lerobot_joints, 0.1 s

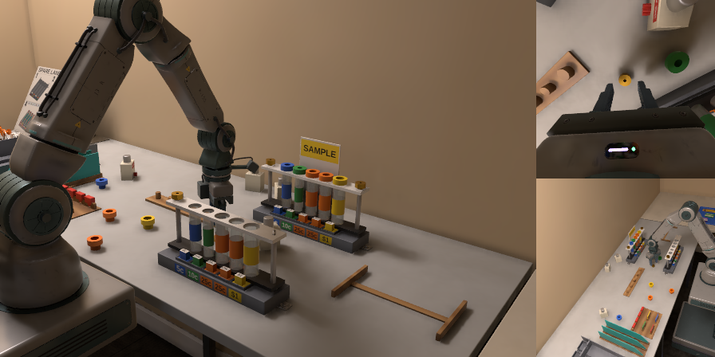R joints 8 30 5 117 -4 33 32, 502 -30 48, 0 0 -100, -53 -84 0, 43. Torso joints 541. Base. Camera -361 -819 582, 76 56 -33, 60 -80 2
{"j1.pos": 7.8, "j2.pos": 29.6, "j3.pos": 4.5, "j4.pos": 117.2, "j5.pos": -3.6, "j6.pos": 33.5, "j7.pos": 31.5, "grip.pos": 39, "t1.pos": 540.9, "forward.pos": 0.0, "left.pos": 0.0, "turn_left.pos": 0.0}

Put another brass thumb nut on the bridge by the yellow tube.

{"j1.pos": 7.8, "j2.pos": 29.9, "j3.pos": 4.6, "j4.pos": 117.1, "j5.pos": -3.7, "j6.pos": 33.4, "j7.pos": 31.3, "grip.pos": 39, "t1.pos": 541.0, "forward.pos": 0.0, "left.pos": 0.0, "turn_left.pos": 0.0}
